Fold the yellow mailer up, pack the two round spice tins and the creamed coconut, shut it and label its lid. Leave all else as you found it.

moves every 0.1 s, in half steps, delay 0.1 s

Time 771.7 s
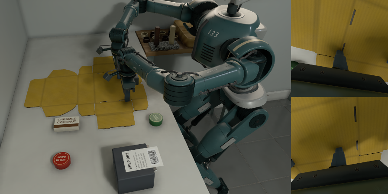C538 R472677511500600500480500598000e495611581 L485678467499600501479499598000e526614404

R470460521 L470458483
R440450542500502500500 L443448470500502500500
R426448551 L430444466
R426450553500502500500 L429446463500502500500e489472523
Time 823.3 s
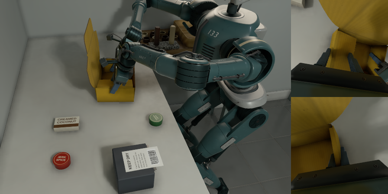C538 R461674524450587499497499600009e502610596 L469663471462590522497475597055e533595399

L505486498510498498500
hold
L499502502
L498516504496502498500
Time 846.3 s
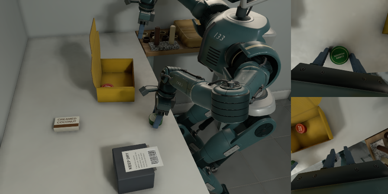C538 R496634536483598501505500600028e531594604 L514677436479598501503500600064e552598370

L500500500500500500495
L500500500500500500495
L500500500500500500495
L500500500500500500495
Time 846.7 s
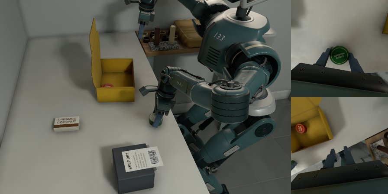C538 R496634536483598501505500600028e531594604 L514677436479598501503500600055e552598370

L500500500500500500495
hold
L500500500500500500495
L500478500
L500440500
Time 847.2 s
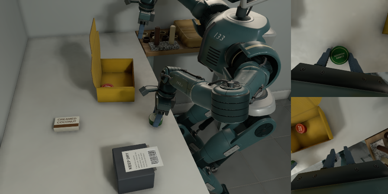C538 R496634536483599501505500600028e531594604 L514675436479598501503500600054e553597370

L497416507
L489412519e504454515
L473430538500498500500
L455456561500496500500
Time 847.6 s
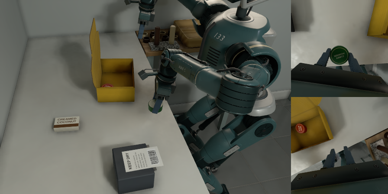C538 R496634536483598501505500600028e531594604 L511658441479598501502500600054e553588373

L443476577500496500500
L439488581500496500500
L439492581500496500500e435484584
L439492581500496500500e441490585
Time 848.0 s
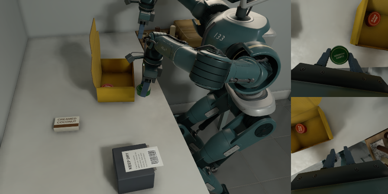C538 R496634536483598501505500600028e531594604 L498654458480598499499500600054e537583391

L439490584502496501500e448496584
L440492582502496501500e455500585
L439492581501496503500
L439492581501496503500
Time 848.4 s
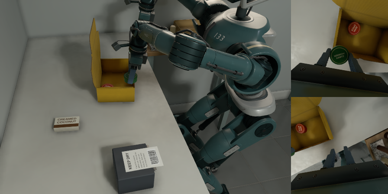C538 R496634536483598501505500600028e531594604 L484652476480598499495500600054e526583410

L453494561
L477498529
hold
L499500497500500500500
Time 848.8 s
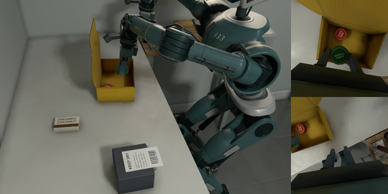C538 R496634536483598501505500600028e531594604 L478652485479598499494500600054e523585419

hold
hold
hold
L502534501
L504568502e489524504
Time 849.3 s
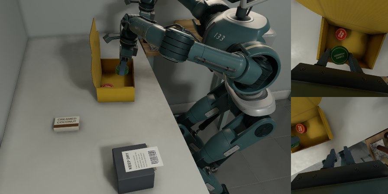C538 R496634536483598501505500600028e531594604 L478652485479598499494500600054e522587419

L502580501e488528506
L500574500
L500560500
L501544498
